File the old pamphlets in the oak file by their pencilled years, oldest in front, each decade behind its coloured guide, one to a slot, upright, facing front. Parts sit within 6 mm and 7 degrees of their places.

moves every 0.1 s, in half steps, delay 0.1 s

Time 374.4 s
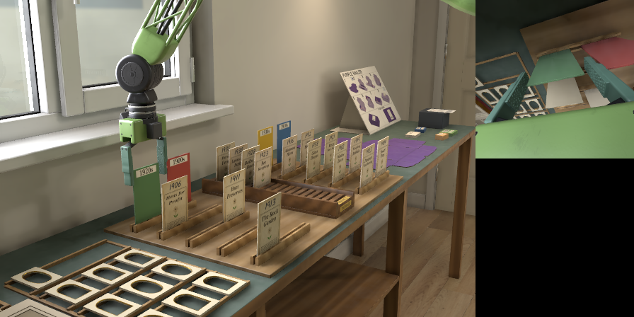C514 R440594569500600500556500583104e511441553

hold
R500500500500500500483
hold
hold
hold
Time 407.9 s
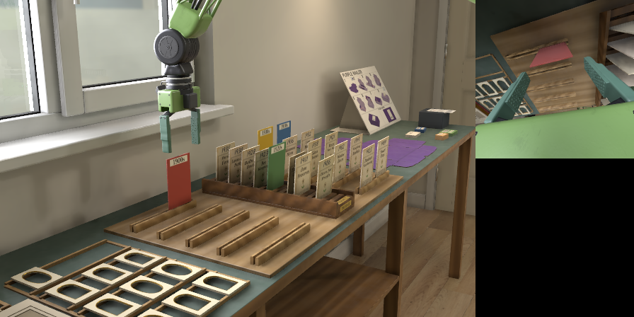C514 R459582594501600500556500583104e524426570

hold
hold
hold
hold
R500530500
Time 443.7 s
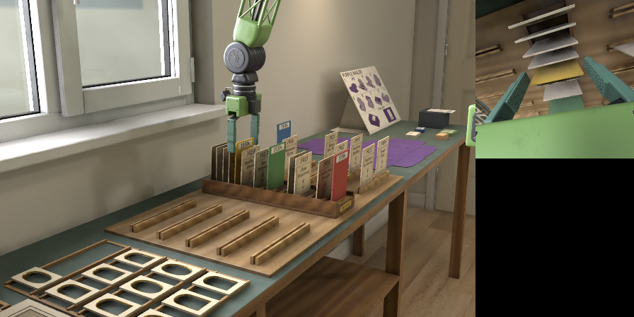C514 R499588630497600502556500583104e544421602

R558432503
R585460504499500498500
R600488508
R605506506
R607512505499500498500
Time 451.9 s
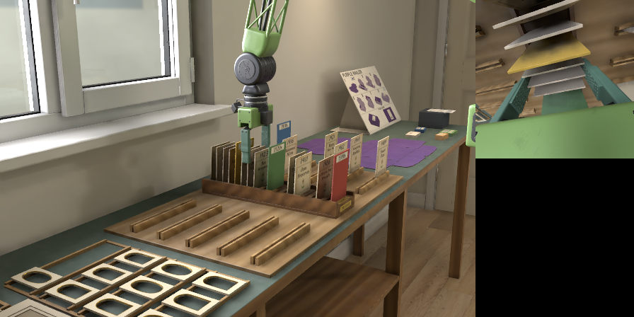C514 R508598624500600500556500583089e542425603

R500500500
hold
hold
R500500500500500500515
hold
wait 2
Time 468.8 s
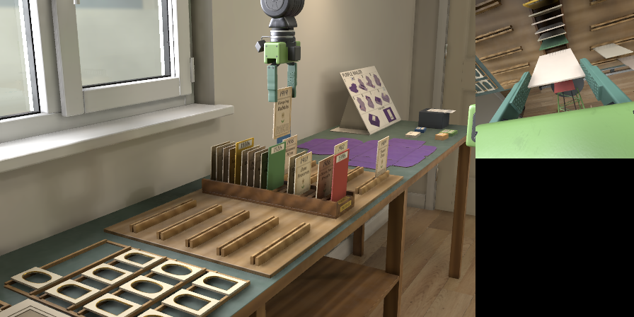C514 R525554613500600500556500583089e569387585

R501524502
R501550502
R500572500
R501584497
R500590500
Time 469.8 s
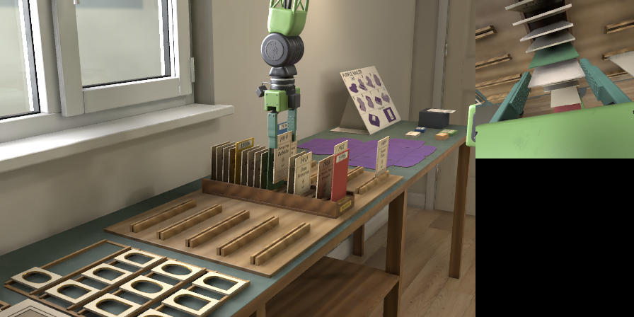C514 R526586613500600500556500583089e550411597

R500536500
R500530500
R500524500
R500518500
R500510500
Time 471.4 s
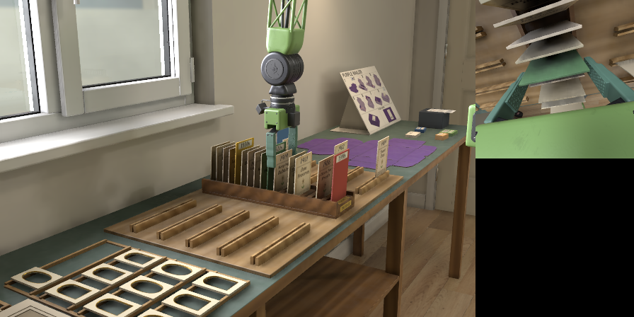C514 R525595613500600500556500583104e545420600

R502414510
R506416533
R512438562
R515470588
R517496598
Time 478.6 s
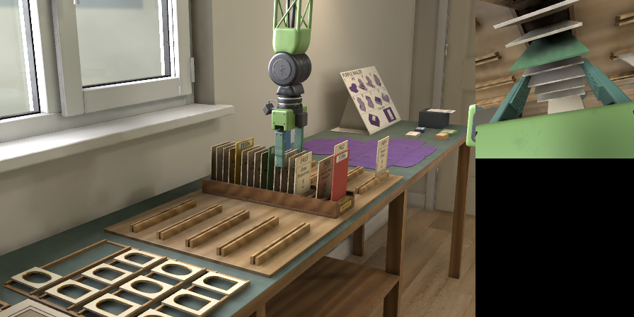C514 R530597610500600500556500583089e545420600

hold
hold
hold
R500500500500500500515
hold
hold
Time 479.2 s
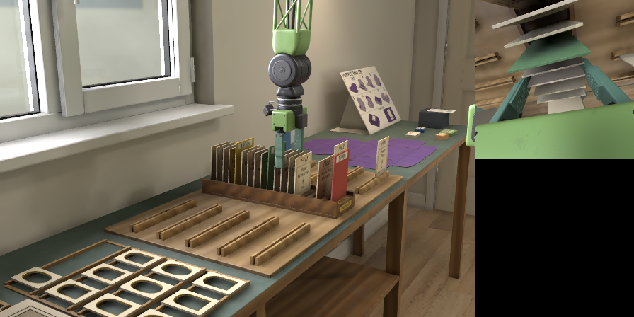C514 R530597610500600500556500583093e545420600

hold
R500486500
R500460500
R501434506
R502414519
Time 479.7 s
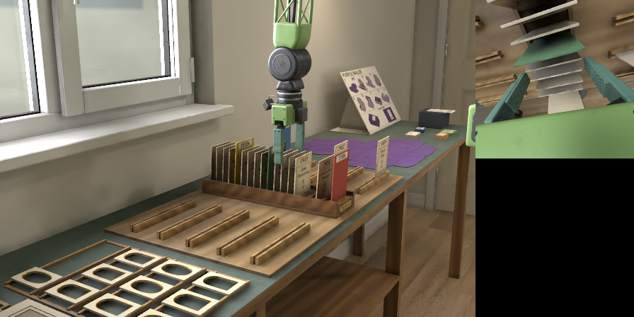C514 R530589610500600500556500583104e549413598

R502418543
R504438573
R504466594
R504486603
R503496606
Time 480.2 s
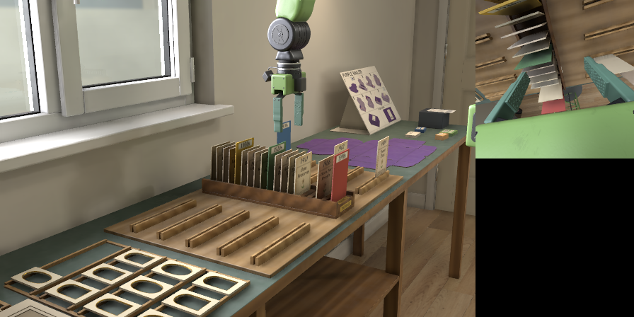C514 R531575630500600500556500583104e563404605

R504502608
R506502607
R506500607
R504500608
R503502606
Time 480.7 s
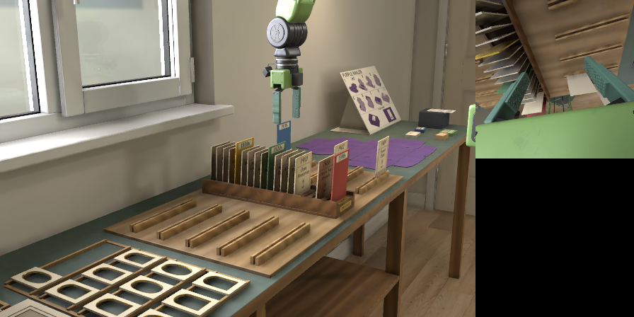C514 R532575660500600499556500583104e571410621

R505504605
R506506607
R506510607
R505514605
R503518601
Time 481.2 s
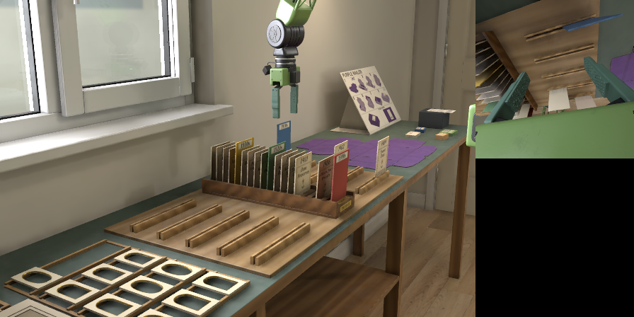C514 R534577689500600499556500583104e576420636

R504522592
R503524577
R502520558
R503514536
R500506515
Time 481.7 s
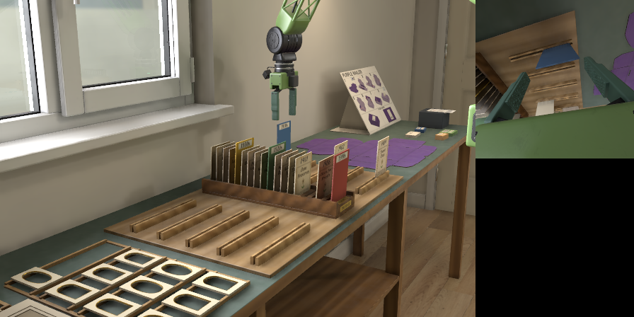C514 R535582707500600499556500583104e578430646

hold
hold
hold
hold
R499530498
R499556498
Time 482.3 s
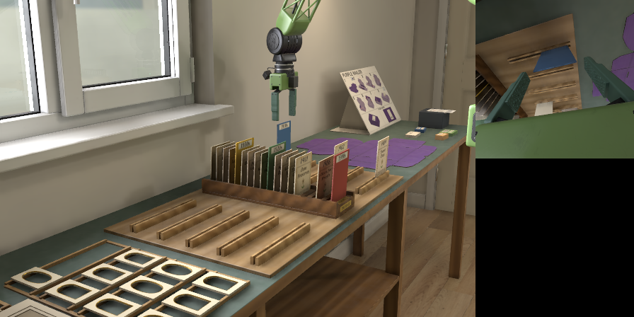C514 R535583708500600500556500583104e578433647

R500560500
R500538500
R500520500
hold
hold
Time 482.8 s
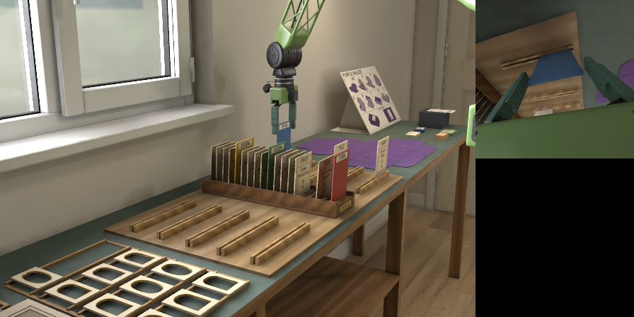C514 R534594708500600500556500583104e576440650

hold
hold
R500500500500500500483
hold
hold
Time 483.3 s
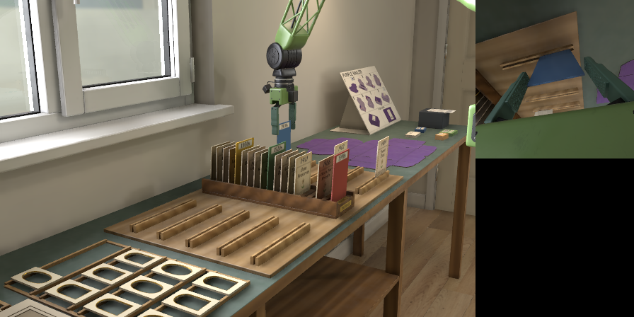C514 R534594708500600500556500583102e576440650

hold
R500496500
R500476500
R500452496
R503428481
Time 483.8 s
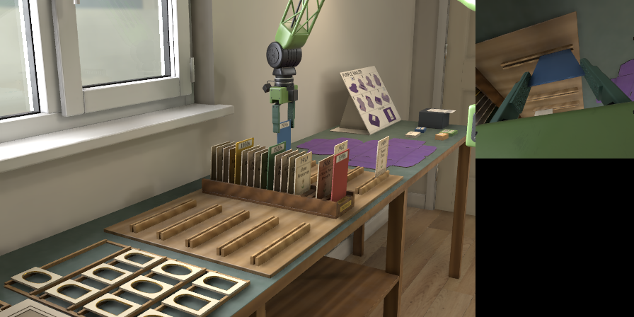C514 R534591708500600500556500583089e577436649

R503420462
R504424439
R506438419
R508448409
R508452405500500500500
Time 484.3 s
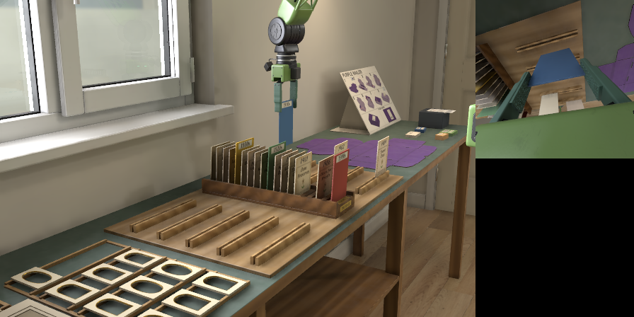C514 R536572693500600500556500583089e579415634

R508456405
R508458405500500500500
R507460403
R509460402500500500500
R508464400
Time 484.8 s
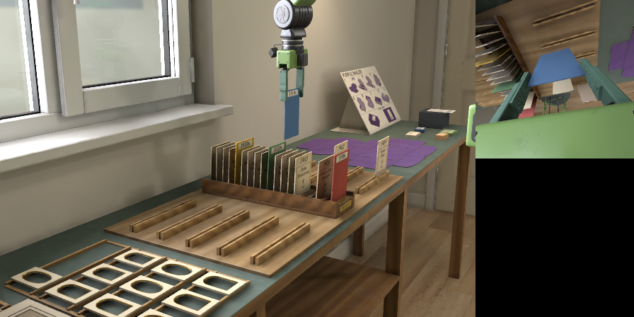C514 R538560666499600501556499583089e581398617

R508470400
R508476398500500500500
R507482396501500502500
R509488396
R509494396
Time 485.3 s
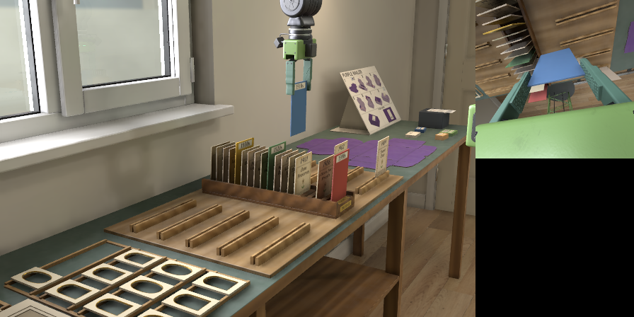C514 R540553641498600502556499583089e581388602

R509500396498500501500
R509506396
R507508403
R507510412
R506510430
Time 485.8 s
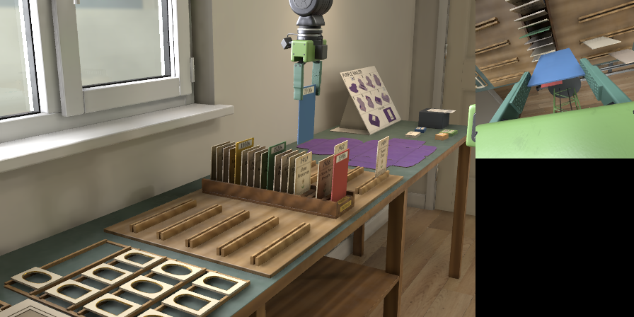C514 R542554612498600502556499583089e577382587

R504506450
R502504475
hold
R500500500
hold
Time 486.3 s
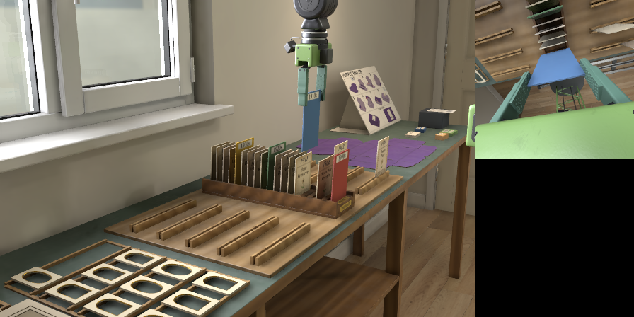C514 R543555601498600502556500583089e574382581

R500500500501500502500
hold
hold
hold
R500526500
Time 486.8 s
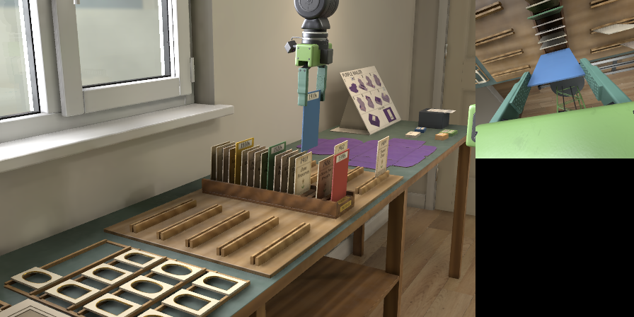C514 R543555601497600502556500583089e574382581

R499558498
R498586501
R500596500
R502590499
R500578500
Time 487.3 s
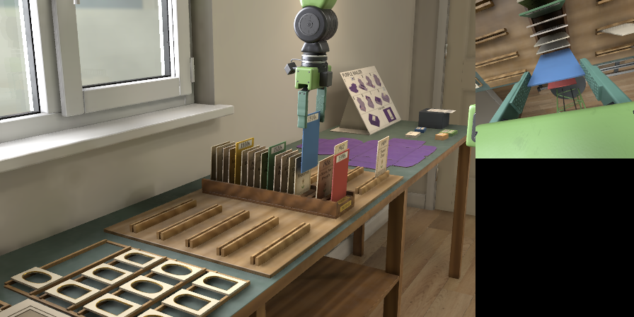C514 R543575601497600502556500583089e559399591

R500560500500500500500
R500546500
R500536500
R500530500
R500524500
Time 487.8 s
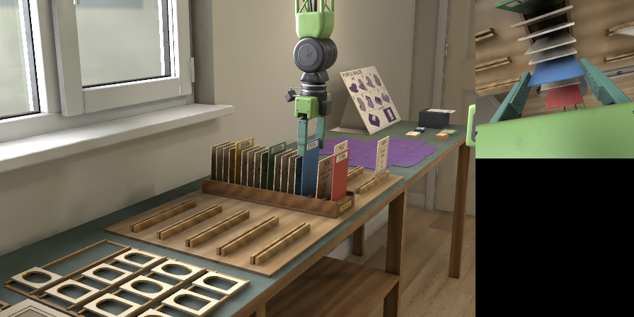C514 R543588601497600502556500583089e551409596

R500518500
R500510500
hold
hold
hold
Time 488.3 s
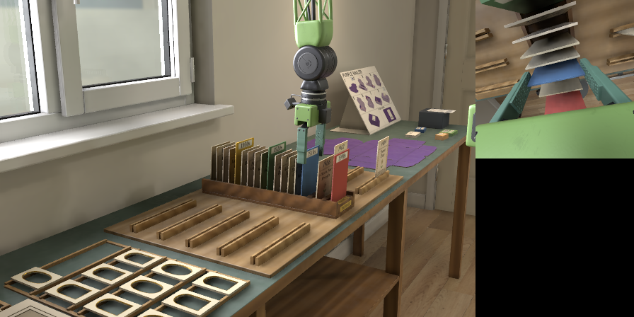C514 R543592601497600502556500583089e548413597

hold
R500500500500500500515
hold
hold
hold
R500486500
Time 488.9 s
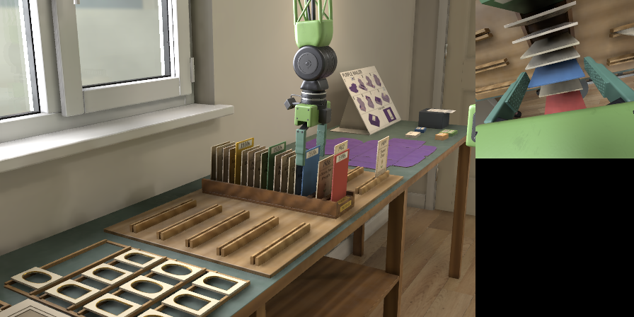C514 R543592601497600502556500583104e548413597

R500462500
R510442509
R526432524
R545444543
R563468558499500498500
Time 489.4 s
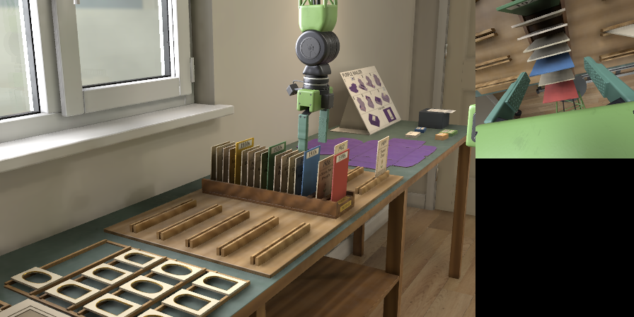C514 R545581603497600502556500583104e557403595

R571490567
R573500571499500498500
R573504571
R573506571
R572506569499500498500
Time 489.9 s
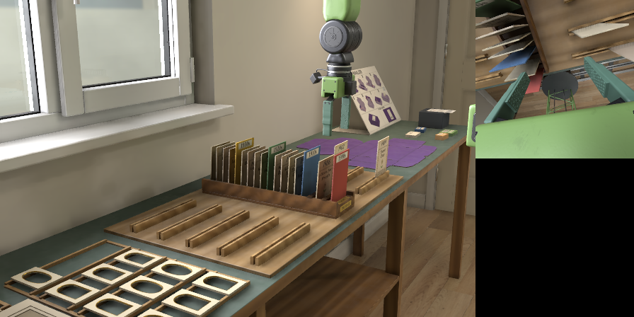C514 R564578621498600502556500583104e574399612

R572504569
R573506571499500498500
R573508571
R570512570
R570516570499500498500
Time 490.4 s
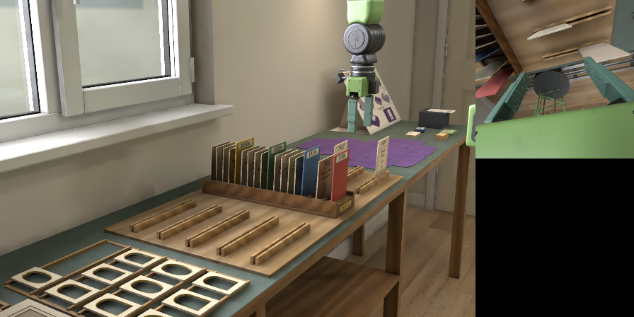C514 R587580642499600501556500583104e595402633

R568520566
R562522562
R550522554
R537520540
R522512525
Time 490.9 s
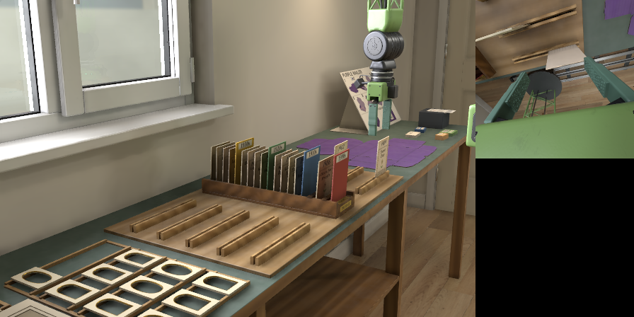C514 R603586656500600500556500583104e608408645

R507504512
hold
hold
R500500500
hold
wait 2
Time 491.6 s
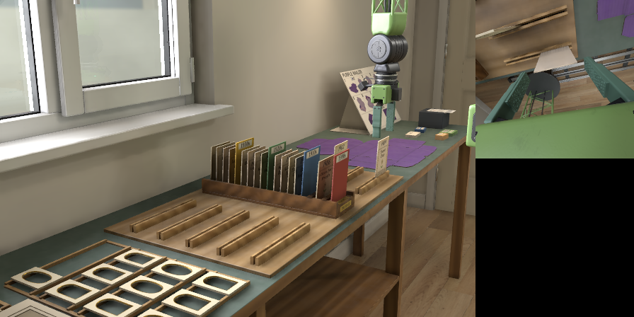C514 R606588660500600500556500583104e611409648

R500516500
R500534500
R500542500
R500538500
R500536500
R500530500
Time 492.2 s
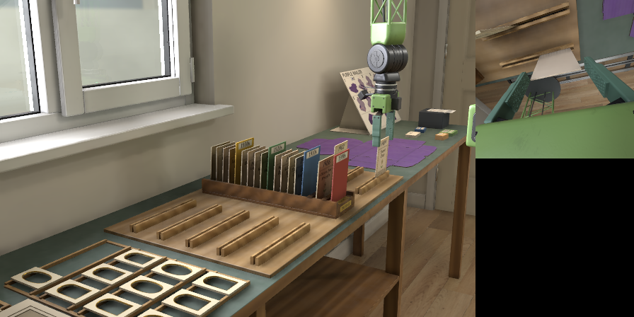C514 R606596660499600500556500583104e609417653

hold
hold
hold
hold
hold
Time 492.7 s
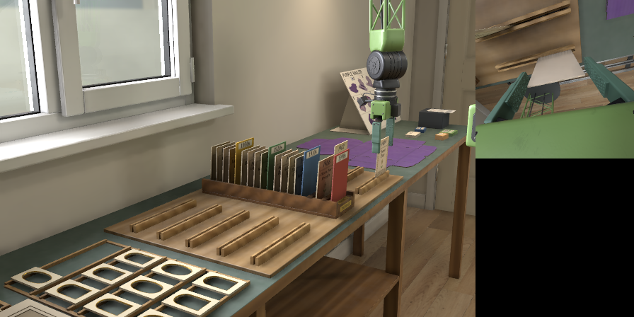C514 R606599660500600500556500583104e607420655

R500500500500500500483
hold
hold
hold
R500498500
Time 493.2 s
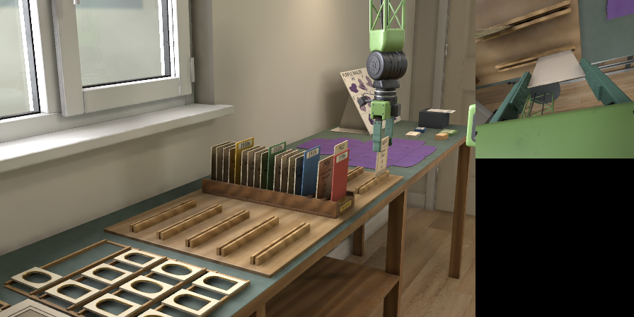C514 R606599660500600500556500583089e607421656

R502478499
R501454497
R491430484
R476420471
R458424455
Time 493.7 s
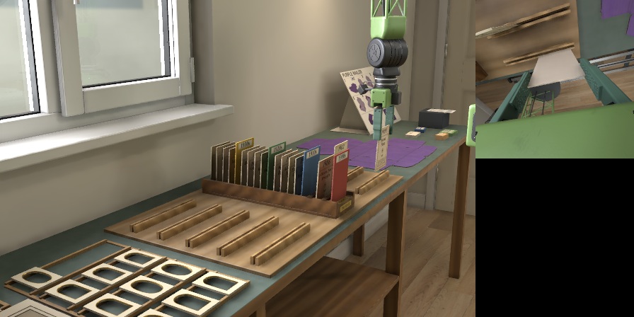C514 R604588657500600500556500583089e609412649

R446436441
R438448433
R434454431
R434456429
R432458430
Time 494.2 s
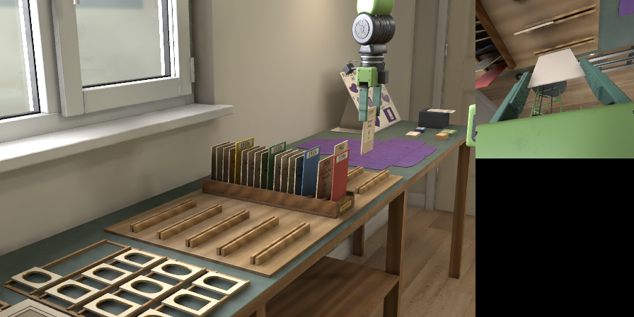C514 R589572640500600500556500583089e599395628

R431460428
R430464426
R430468426
R430470426
R430472426
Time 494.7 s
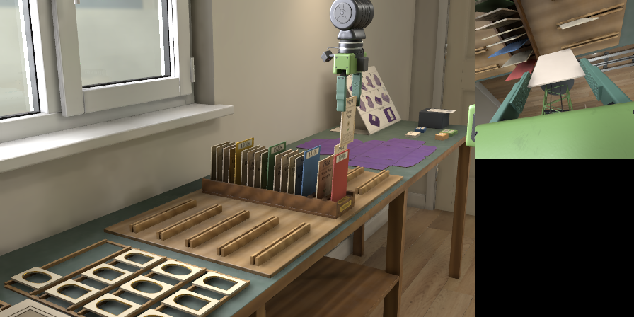C514 R569562620500600501556499583089e587386605

R428474427
R434478429
R438482433
R449486448
R463490462
